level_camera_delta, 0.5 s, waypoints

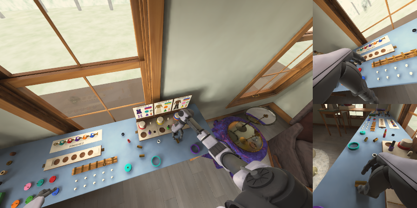R 177 851 278, 21 85 -49, -98 15 -15, 18, tips 15 24 124, 22 69 125, 5 44 75, -11 40 66, -27 37 60. L -482 670 -92, 0 100 0, 59 0 -81, 96, tips 15 12 123, 26 -105 124, 5 -106 125, -16 -106 122, -40 -102 103. Base. Camera 908, 0 81 59, 100 0 0

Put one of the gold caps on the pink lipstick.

R500531498498497500500t500501500i500500500m500500499l500500499 L500500500500500500500 B500500500
